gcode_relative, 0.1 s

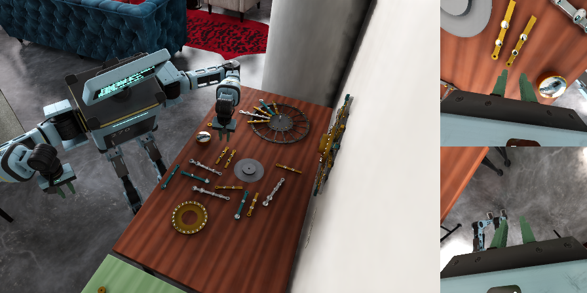R 356 -344 198, 1 0 -100, 0 -100 0, 26. L 366 379 79, 1 1 -100, -73 -69 -2, 26. Base. Camera 1177 -197 1120, -56 38 -74, 56 83 0

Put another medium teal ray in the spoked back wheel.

T2 G91 G1 X4.0 Y-23.4 Z0.0 A0.1 B0.0 C-0.9 S26.0
